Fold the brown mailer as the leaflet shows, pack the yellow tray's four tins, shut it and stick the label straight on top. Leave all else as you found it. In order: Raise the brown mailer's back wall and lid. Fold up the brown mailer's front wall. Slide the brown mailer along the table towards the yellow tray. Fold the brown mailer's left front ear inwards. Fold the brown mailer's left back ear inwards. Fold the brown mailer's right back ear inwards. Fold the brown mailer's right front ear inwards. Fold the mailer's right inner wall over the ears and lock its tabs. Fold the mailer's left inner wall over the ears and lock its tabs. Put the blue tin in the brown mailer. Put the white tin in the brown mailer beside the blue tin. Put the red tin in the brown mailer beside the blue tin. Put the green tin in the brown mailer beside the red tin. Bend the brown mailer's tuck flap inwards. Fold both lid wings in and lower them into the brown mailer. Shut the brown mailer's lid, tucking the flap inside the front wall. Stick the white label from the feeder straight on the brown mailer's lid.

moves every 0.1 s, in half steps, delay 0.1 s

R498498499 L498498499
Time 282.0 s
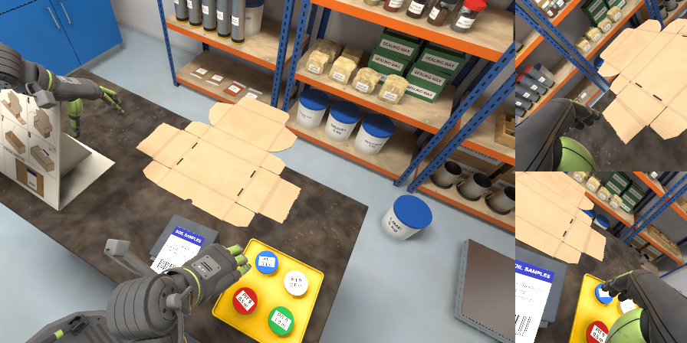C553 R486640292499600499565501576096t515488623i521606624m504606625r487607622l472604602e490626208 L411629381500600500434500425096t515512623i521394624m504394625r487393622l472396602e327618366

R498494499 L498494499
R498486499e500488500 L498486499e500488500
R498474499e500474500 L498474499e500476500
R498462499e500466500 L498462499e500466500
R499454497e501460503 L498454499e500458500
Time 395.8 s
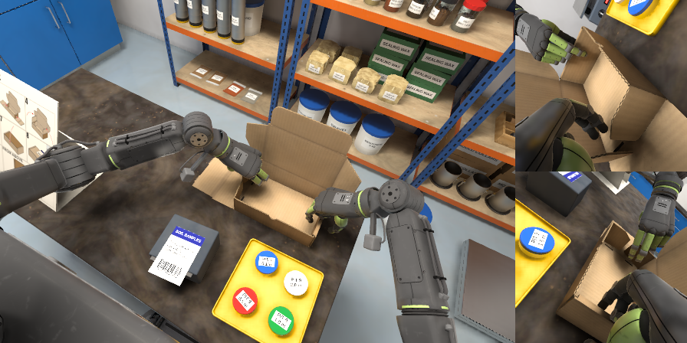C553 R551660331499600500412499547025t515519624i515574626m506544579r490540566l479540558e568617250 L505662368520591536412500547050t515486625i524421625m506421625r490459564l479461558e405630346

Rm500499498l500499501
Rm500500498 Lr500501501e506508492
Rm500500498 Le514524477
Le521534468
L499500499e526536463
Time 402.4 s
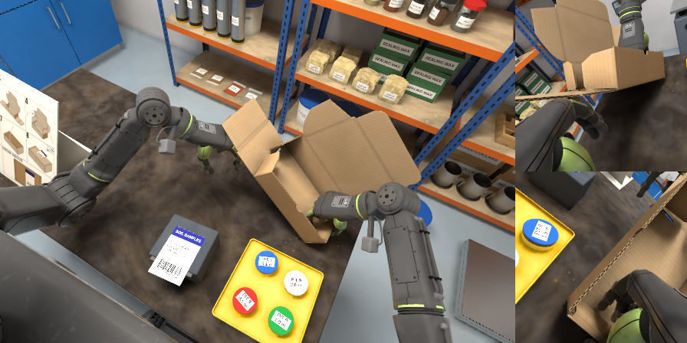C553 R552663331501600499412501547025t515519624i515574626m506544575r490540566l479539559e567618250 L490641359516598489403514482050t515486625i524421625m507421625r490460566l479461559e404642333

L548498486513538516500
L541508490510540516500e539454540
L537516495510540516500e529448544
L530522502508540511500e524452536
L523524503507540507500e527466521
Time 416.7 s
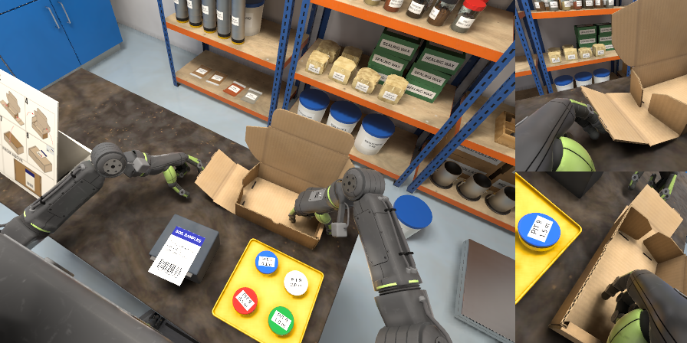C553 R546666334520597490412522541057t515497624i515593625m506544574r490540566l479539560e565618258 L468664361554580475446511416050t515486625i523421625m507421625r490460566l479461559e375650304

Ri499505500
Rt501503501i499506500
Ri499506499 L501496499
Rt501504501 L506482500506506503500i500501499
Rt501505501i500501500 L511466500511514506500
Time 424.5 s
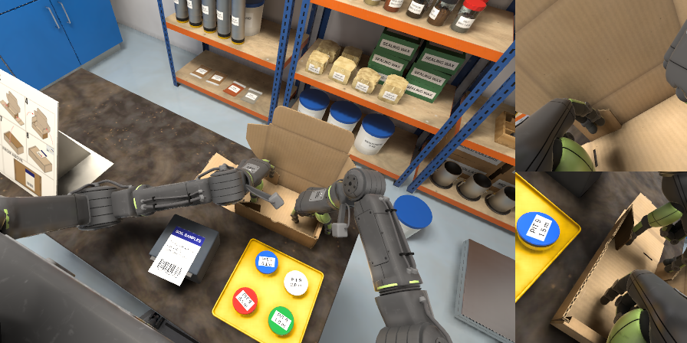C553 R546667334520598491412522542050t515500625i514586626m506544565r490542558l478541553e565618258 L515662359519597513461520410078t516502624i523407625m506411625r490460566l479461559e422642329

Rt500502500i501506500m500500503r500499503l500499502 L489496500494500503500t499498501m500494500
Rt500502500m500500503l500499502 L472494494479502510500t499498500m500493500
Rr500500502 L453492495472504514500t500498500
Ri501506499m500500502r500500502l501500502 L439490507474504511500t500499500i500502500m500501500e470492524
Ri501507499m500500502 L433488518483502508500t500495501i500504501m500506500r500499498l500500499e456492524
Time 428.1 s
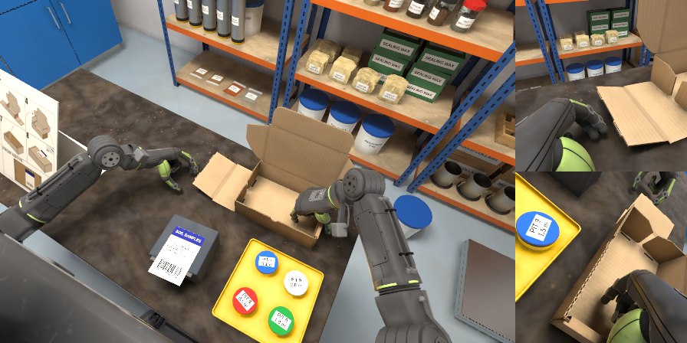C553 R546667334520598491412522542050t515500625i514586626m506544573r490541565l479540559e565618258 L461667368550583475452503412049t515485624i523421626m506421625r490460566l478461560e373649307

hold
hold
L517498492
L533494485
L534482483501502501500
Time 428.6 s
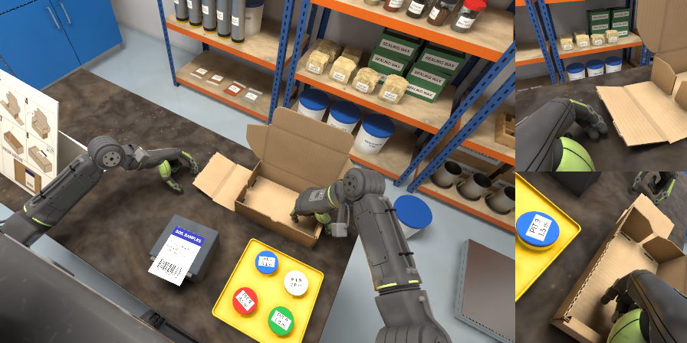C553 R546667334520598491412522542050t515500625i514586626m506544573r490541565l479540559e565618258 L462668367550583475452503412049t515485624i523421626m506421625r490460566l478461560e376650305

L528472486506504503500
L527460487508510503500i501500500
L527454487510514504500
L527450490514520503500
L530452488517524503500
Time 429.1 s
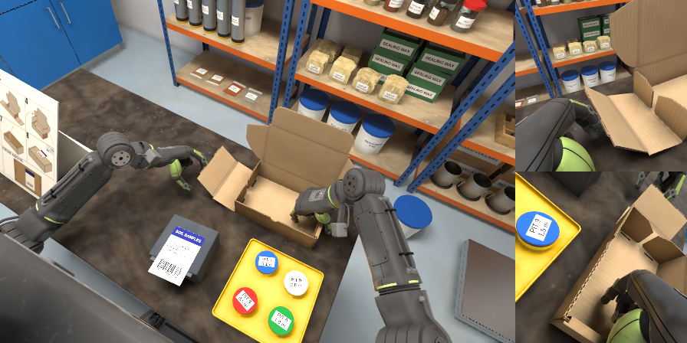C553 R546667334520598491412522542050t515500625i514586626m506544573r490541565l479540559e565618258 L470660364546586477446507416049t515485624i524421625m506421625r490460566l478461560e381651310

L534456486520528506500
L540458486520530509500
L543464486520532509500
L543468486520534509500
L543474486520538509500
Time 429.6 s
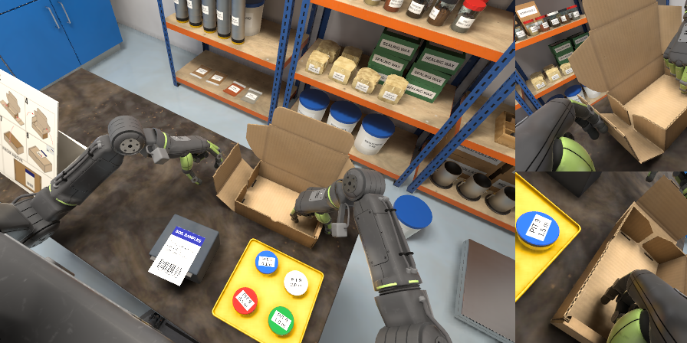C553 R546667334520598491412522542050t515500625i514586626m506544573r490541565l479540559e565618258 L480649360535592482426516435049t515485624i524421625m506421625r490460566l478461560e387647322

L543478486518538510500
L541482488517538511500
L541486488517538511500i501499499
L543490489514540511500
L543494489513540513500i501498500
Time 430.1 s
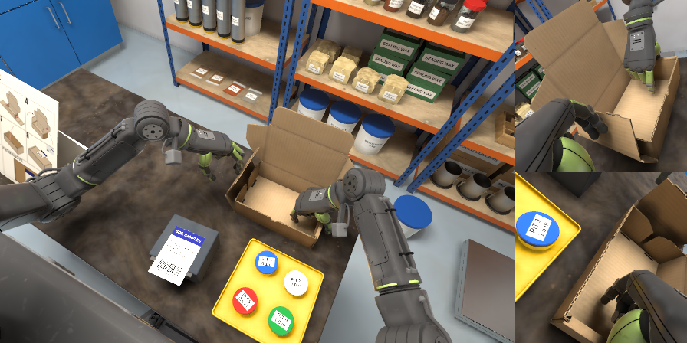C553 R546667334520598491412522542050t515500625i514586626m506544573r490541565l479540559e565618258 L491644357521597489407516467049t515485624i524422625m506421625r490460566l478461560e397640335

L544496490511540514500
L540498492510536513500i500498501
L524498493506522509500
L507498496503508503500
L499498499
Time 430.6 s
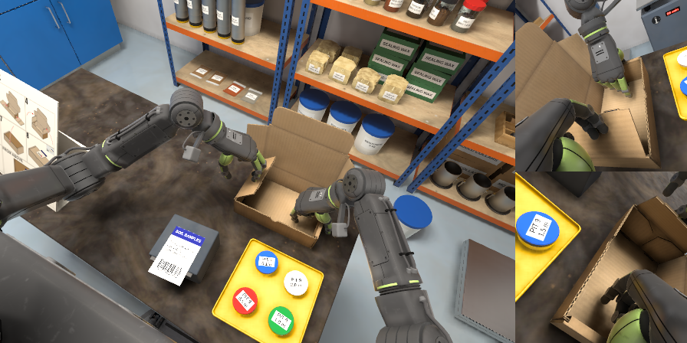C553 R546667334520598491412522542050t515500625i514586626m506544573r490541565l479540559e565618258 L500643355506600494400506500049t515485624i524422625m506421625r490460566l478461560e410632343

Li500497500
L500498500500502500500
L508504500503516506500
L520508500507532513500
L524514502508540514500
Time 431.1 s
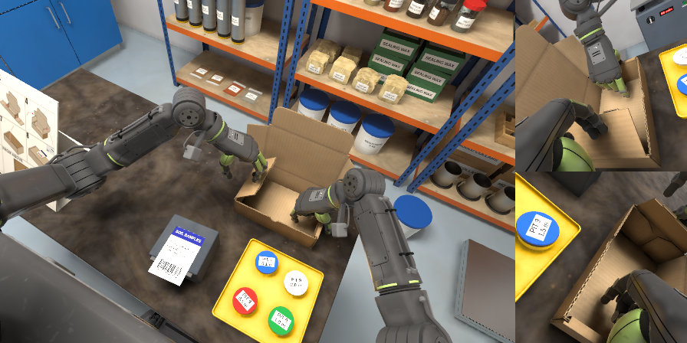C553 R546667334520598491412522542050t515500625i514586626m506544573r490541565l479540559e565618258 L502644355503600495400503509049t515485624i524421625m506421625r490460566l478461560e414629345

L521518502508540511500
L514524503504540504500
L506528503501536496500
L499532501497522489500i500497501
L493534499496508490500
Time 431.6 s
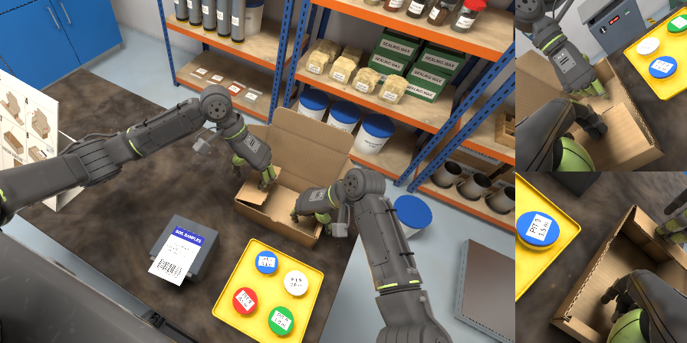C553 R546667334520598491412522542050t515500625i514586626m506544573r490541565l479540559e565618258 L506649356497600501409497541050t515485624i523420625m506421625r490460566l478461560e420625347

L496534499504500507500
L501532496514500528500i501500500
L506528494518500538500i500502500
L504524496520500537500i500503499m500499501
L500514500513500524500m500498501
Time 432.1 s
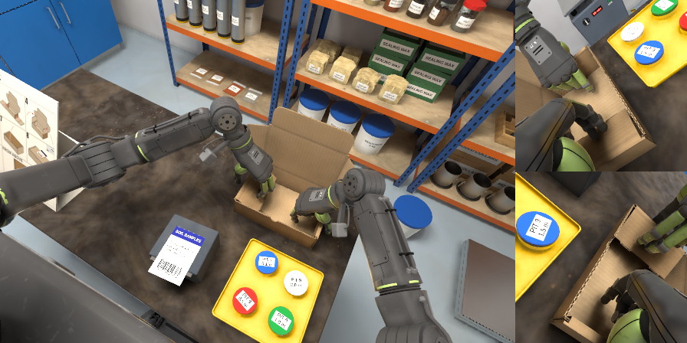C553 R546667334520598491412522542050t515500625i514587626m506544573r490541565l479540559e565618258 L506658356485599507412483544050t515485624i524418626m506422624r490460566l478461560e424625346

L499504501
Rt500499500i501508500 Lm500499501
Rt500502500i501504500
L497500500t500495500i500505500
L496504499
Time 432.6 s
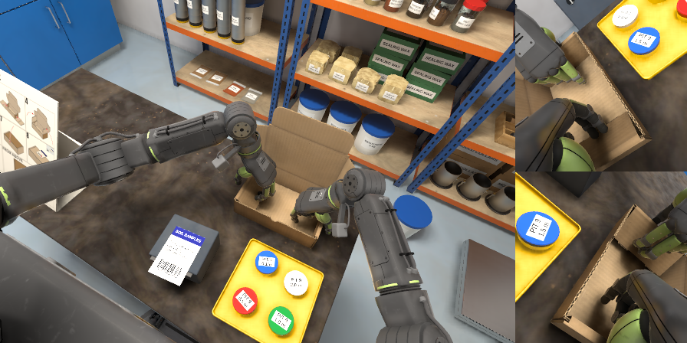C553 R546667334520598491412522542050t515500625i514586626m506544573r490541565l479540559e565618258 L506659356474596512414472543050t515485624i524421625m506420625r490460566l478461560e428622346

L496506499501500501500
L494508497t500496500i500499500
L496506496501500501500t500497500
L494506497t500497500
L494506497500500503500t500497500
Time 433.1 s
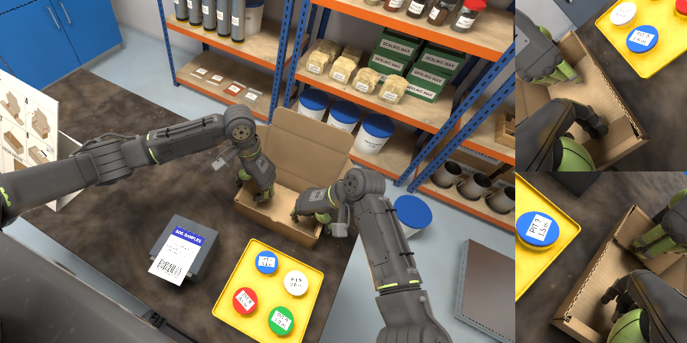C553 R546667334520598491412522542049t515501625i514586626m506544573r490541565l479540559e565618258 L506661355474596513414471542043t515479624i524423625m506420626r490460566l478461560e428623346

L493506499t500497500
L494504500t500497500
L493502501t500497500
L493502501t500497500
L493502501t500497500
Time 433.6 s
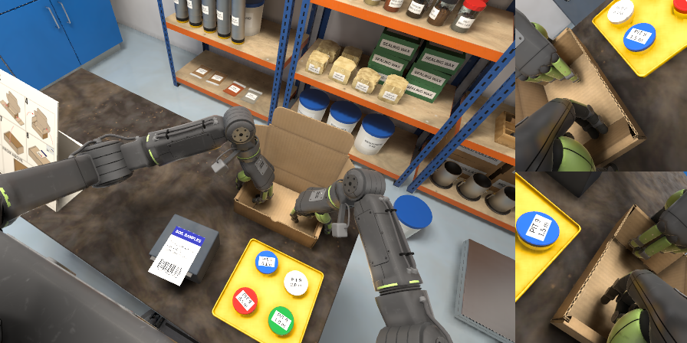C553 R546667334520598491412522542049t515501625i514586626m506544573r490541565l479540559e565618258 L505662355473595513415470542039t515475624i524422625m506419626r490460566l478461560e427624346

L493500501t500498499i500502500m500503499
L493500501t500496499i500504500m500505499r500500499l501500499
L493500501t500496499m500505499r500499498l501500498
L494500503i500504500
Li500504500r500499498l500500498
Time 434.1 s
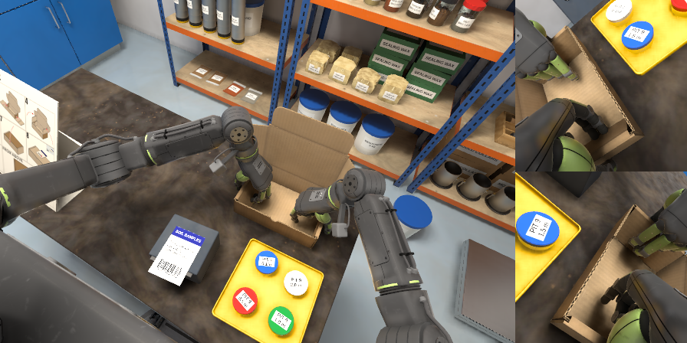C553 R546667334520598491412522542049t515501625i514586626m506544573r490541565l479540559e565618258 L504663355473595513415470542033t516470623i523423625m506422625r490460565l479461559e426624346

Lt500498500m500503500
L497498500
Li500504500m500503500
Lt500498499i500505499m500504499
hold
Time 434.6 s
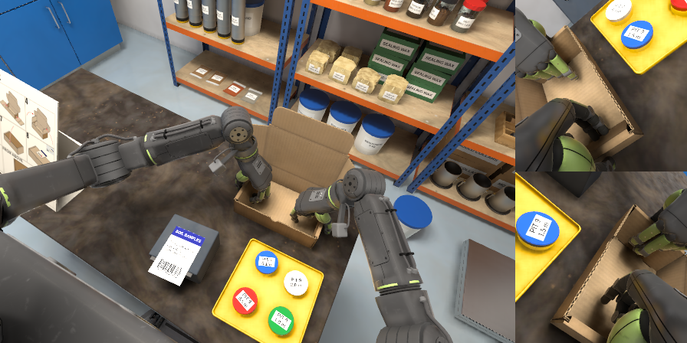C553 R546667334520598491412522542049t515501625i514586626m506544573r490541565l479540559e565618258 L504663356473595513415470542028t516468623i524424626m506424625r490459563l479461557e426624346

hold
hold
hold
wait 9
L497496500499500496500
L496496501497500491500
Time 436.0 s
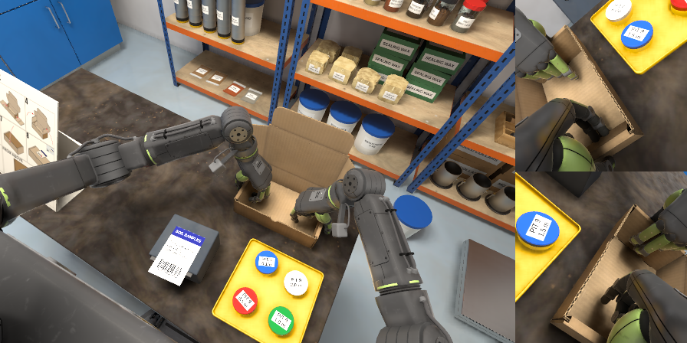C553 R546667334520598491412522542049t515501625i514586626m506544573r490541565l479540559e565618258 L504663356473595513415470542026t516467623i524427625m506426625r490459563l479461557e426624346

L496496501496500490500t500497500m500502500
L496496501496500490500i499503500
L496496501496500490500t500499500
L494496500496500490500t500498500i500504500m500503500
L496496501t500496499i500505499m500504499r500500499l500500499
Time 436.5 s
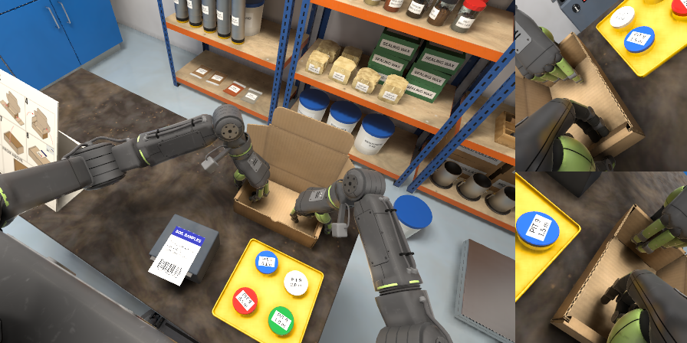C553 R546667334520598491412522542049t515501625i514586626m506544573r490541565l479540559e565618258 L503662356482598509412480543024t516466623i523427625m506427625r490459563l479461557e422626346

L497498500499500499500t500495499
L497498500t500495499i499505499m500504499
Lt500494498
Lt500493498i500505499m500504499r499500499
Lt501492497i500506499m500504499
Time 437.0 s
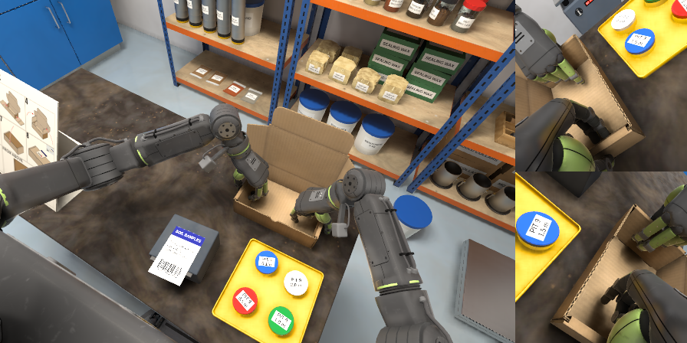C553 R546667334520598491412522542049t515501625i514586626m506544573r490541565l479540559e565618258 L503662356483598508412481544020t516464623i523429625m506429625r490459562l479460556e421627346

Lt501491497m500505499l500499499
Lt501490497i499507499m500506499
L500498500t501492498i499505500m500504499
L504500499503500506500t500497499i500501499m500501499l500501500
L510504496506500511500t500501500i500498500m500498500l500501501
L513508496507500513500t500503500i500496500m500496500
L511512497507500516500t499502499i500495500m500495500
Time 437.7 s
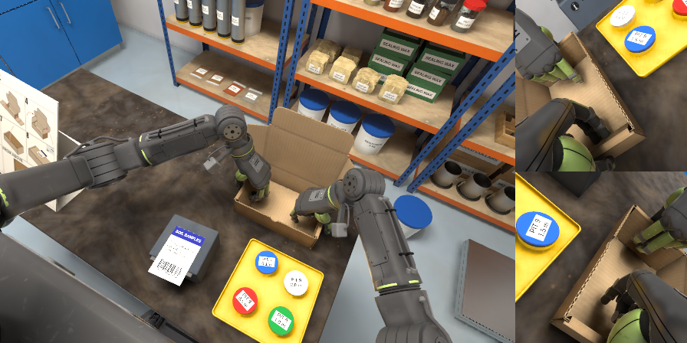C553 R546667334520598491412522542049t515501625i514586626m506544573r490541565l479540559e565618258 L504662356478597510413476543024t516468624i524429625m507429624r490459561l478460556e424625346

L507516499507500513500
L504514499506500509500m500498500
L501510499503500506500t500495499i500499500
Lt500494499
Lt500493499
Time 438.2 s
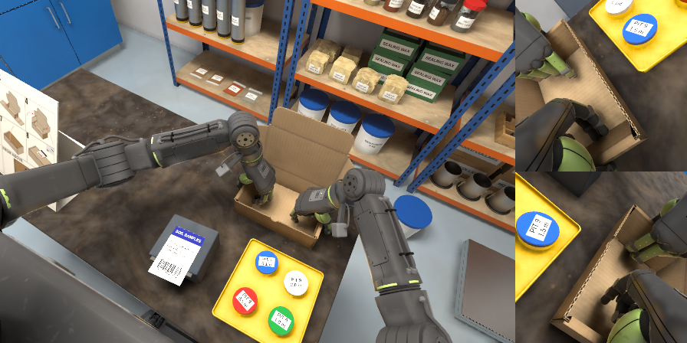C553 R546667334520598491412522542049t515501625i514586626m506544573r490541565l479540559e565618258 L506665356470594515416466542034t516473624i524425625m507424624r490459561l478461556e429623345

Lt500492499
Lt500495500i500501501m499501501r500501505l501500503
L499502499t501483495i499509499m499509498r500500502l501500501
L497502500t503470488i498516497m499516496r500499499l501499499
L496502501t504465485i498518496m500517495r500500497
L496500501t504466485i499516496m500517494r500500497l501499498
L497500500t503467485i499515496m500516494r500500497l501499498
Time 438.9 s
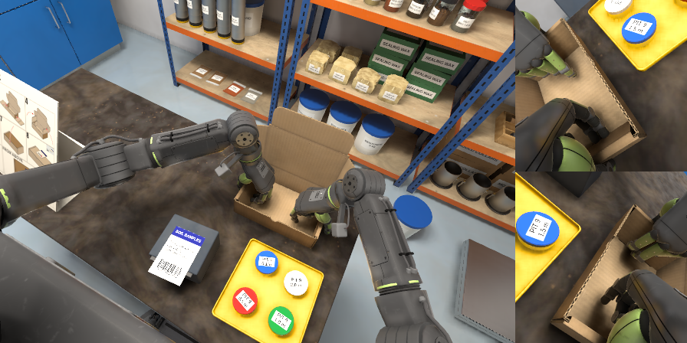C553 R546667334520598491412522542049t515501625i514586626m506544573r490541565l479540559e565618258 L505666356470594515416467542024t516469623i523430624m506429624r490459562l479460556e429623345

L499500499t503468485i499514496m499514495l500500498
L500500497t503468485m499509498r500499497l500500498
L500498497t503467484i499508498l500500498
Lr500499498l500499498
Lr500499498l500499498
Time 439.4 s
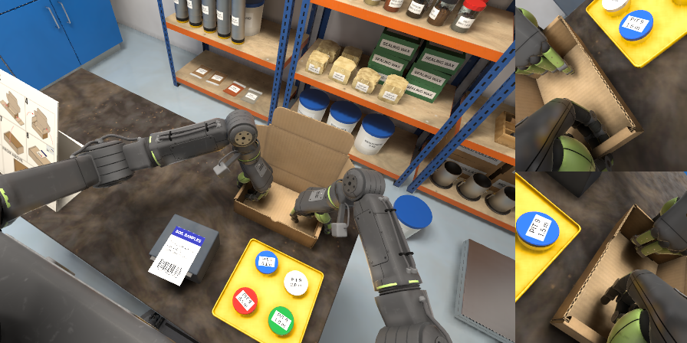C553 R546667334520598491412522542049t515501625i514586626m506544573r490541565l479540559e565618258 L504665357469594515416465542006t516463622i522442622m505442621r490457559l478459553e428623346

Lr500500498l500499498
hold
hold
Lt503470484r500501499
Li499507497
